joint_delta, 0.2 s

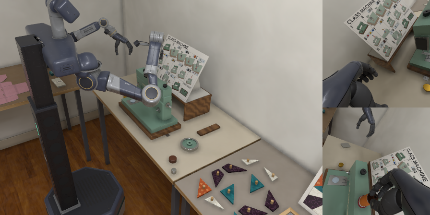R joints 38 78 -49 93 86 -94 -10, 488 -116 1132, 0 0 -100, 50 87 0, 6, tips 13 34 124, 23 51 125, 0 58 124, -10 43 56, -22 41 51. L joints 71 76 -68 93 90 -75 -10, 503 300 1052, -3 -11 -99, -86 50 -3, 69, tips 15 -5 124, 21 -89 126, 4 -89 126, -13 -89 122, -27 -89 109. Torso joints 596. Base. Camera -303 -1429 1879, 45 70 -56, 84 -54 1

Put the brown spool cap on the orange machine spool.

R499501500498500500499517t501492501i500516500m501510501r501498503l501498503 L500500500499500500500499t500500500i500500500m500500500r500499500l500501500 B500500500
